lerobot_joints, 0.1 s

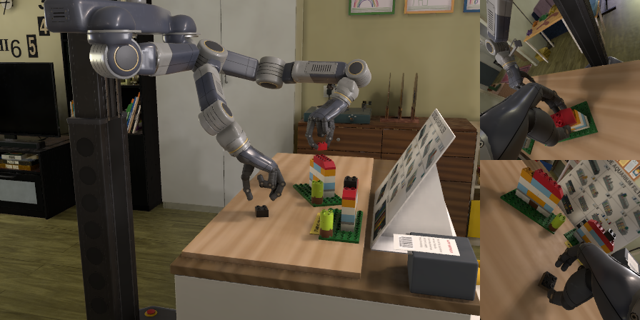R joints -57 85 122 114 -29 -66 -104, 437 -141 70, 0 0 -100, 92 38 0, 43, tips 15 17 124, 23 75 125, 6 75 125, -10 40 66, -22 39 59. L joints 12 78 -69 29 98 -111 -121, 553 136 153, 0 -2 -100, 78 62 -1, 27, tips 15 -25 125, 24 -66 126, 7 -67 125, -11 -43 56, -22 -42 51. Torso joints 601. Base. Camera 716 -1287 456, -27 93 -24, 96 28 -1
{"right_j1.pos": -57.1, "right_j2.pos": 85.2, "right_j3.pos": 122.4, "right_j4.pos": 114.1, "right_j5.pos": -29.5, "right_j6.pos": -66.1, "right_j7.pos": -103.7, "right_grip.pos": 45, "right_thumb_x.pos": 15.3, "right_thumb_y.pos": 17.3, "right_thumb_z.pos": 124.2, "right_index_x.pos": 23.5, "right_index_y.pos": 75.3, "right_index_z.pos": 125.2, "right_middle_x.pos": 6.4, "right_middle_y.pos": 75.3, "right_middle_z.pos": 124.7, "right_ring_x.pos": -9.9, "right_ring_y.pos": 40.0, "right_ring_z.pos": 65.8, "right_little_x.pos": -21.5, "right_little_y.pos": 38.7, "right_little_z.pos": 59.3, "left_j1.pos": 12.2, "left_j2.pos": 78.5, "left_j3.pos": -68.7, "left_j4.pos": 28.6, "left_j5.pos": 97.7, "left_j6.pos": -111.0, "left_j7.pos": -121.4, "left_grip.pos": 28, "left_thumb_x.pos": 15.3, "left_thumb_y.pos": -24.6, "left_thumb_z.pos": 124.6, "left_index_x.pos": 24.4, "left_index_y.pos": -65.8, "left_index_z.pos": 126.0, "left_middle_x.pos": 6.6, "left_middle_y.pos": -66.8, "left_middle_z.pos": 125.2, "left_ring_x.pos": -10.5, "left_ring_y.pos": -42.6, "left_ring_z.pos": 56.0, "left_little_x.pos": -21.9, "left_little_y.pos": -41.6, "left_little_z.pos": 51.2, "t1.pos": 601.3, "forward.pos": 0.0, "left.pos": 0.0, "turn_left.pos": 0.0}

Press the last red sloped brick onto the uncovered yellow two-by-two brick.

{"right_j1.pos": -57.1, "right_j2.pos": 85.2, "right_j3.pos": 122.4, "right_j4.pos": 114.1, "right_j5.pos": -29.5, "right_j6.pos": -66.1, "right_j7.pos": -103.7, "right_grip.pos": 45, "right_thumb_x.pos": 15.5, "right_thumb_y.pos": 16.6, "right_thumb_z.pos": 124.1, "right_index_x.pos": 23.5, "right_index_y.pos": 75.2, "right_index_z.pos": 125.1, "right_middle_x.pos": 6.4, "right_middle_y.pos": 75.4, "right_middle_z.pos": 124.7, "right_ring_x.pos": -9.9, "right_ring_y.pos": 40.0, "right_ring_z.pos": 65.8, "right_little_x.pos": -21.3, "right_little_y.pos": 38.6, "right_little_z.pos": 59.3, "left_j1.pos": 9.0, "left_j2.pos": 79.3, "left_j3.pos": -69.6, "left_j4.pos": 26.8, "left_j5.pos": 96.4, "left_j6.pos": -114.0, "left_j7.pos": -127.5, "left_grip.pos": 13, "left_thumb_x.pos": 16.8, "left_thumb_y.pos": -41.4, "left_thumb_z.pos": 120.6, "left_index_x.pos": 22.9, "left_index_y.pos": -56.6, "left_index_z.pos": 124.0, "left_middle_x.pos": 6.2, "left_middle_y.pos": -61.5, "left_middle_z.pos": 123.4, "left_ring_x.pos": -10.8, "left_ring_y.pos": -42.9, "left_ring_z.pos": 55.6, "left_little_x.pos": -21.3, "left_little_y.pos": -41.1, "left_little_z.pos": 51.6, "t1.pos": 601.3, "forward.pos": 0.0, "left.pos": -0.1, "turn_left.pos": 0.0}
